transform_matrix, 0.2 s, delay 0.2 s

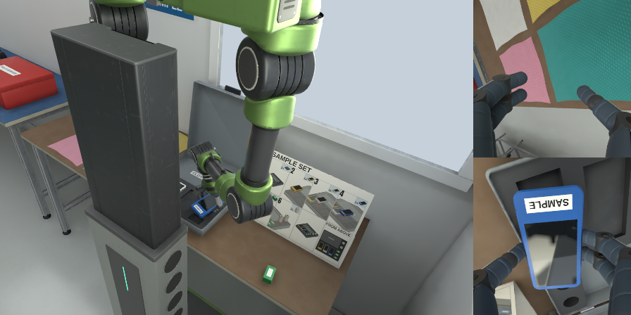R 268 52 87, 9 17 -98, 19 96 19, 60, tips 0 -38 145, 12 40 146, -12 39 146. L 247 549 185, 29 51 -81, -37 -72 -58, 60, tips 0 39 146, 12 -38 147, -12 -38 147. Base. Camera -472 -476 982, 70 40 -59, 55 -83 9
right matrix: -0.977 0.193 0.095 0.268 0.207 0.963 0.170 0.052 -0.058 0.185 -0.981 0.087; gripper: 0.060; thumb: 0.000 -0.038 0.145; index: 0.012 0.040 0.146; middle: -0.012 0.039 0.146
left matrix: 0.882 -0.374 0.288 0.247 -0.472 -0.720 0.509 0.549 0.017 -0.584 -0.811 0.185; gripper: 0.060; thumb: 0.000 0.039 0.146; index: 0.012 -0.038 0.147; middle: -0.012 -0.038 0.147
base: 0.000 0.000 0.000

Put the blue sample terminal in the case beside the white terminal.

right matrix: -0.999 -0.009 0.031 0.264 -0.006 0.995 0.102 0.143 -0.032 0.102 -0.994 0.085; gripper: 0.045; thumb: 0.000 -0.014 0.139; index: 0.012 0.018 0.142; middle: -0.012 0.018 0.142
left matrix: 0.882 -0.374 0.288 0.247 -0.472 -0.720 0.509 0.549 0.017 -0.585 -0.811 0.185; thumb: 0.000 0.040 0.146; middle: -0.012 -0.039 0.147
